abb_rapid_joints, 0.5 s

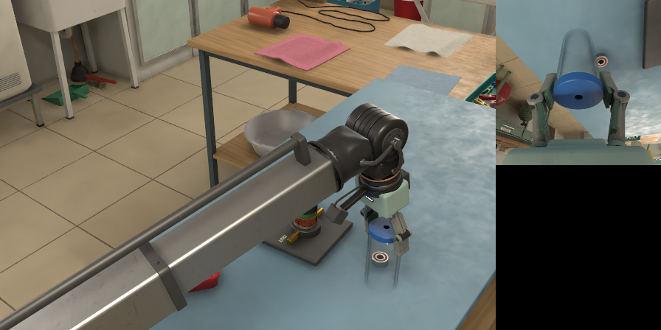R joints 18 104 246 246 0 -92 0, 974 -304 120, 20 -6 -98, 31 95 0, 58. Torso joints 449. Base. Camera 219 -646 788, 64 55 -54, 63 -77 -4
MoveAbsJ [18.2,103.6,246.3,245.8,0.0,-91.5,-0.2], vmax, fine, tool0;
g_MoveTo 57.6;
Set_torso [449.0];
Set_base [0.0,0.0,0.0];

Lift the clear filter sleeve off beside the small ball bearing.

MoveAbsJ [18.2,102.6,244.1,243.6,0.0,-90.6,-0.1], vmax, fine, tool0;
g_MoveTo 49.4;
Set_base [0.0,0.1,0.0];
